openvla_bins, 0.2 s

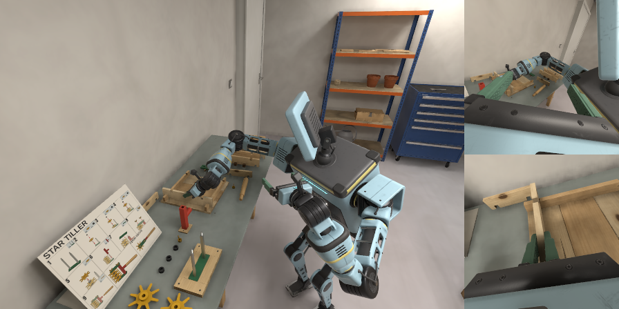R -255 223 1385, -72 44 53, 33 -46 82, 13. L 173 90 914, -33 -39 86, 94 -14 29, 110. Base. Camera 927, -1 -88 -48

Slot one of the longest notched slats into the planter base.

128 132 130 128 128 128 0 128 128 128 128 128 128 255 128 128 128
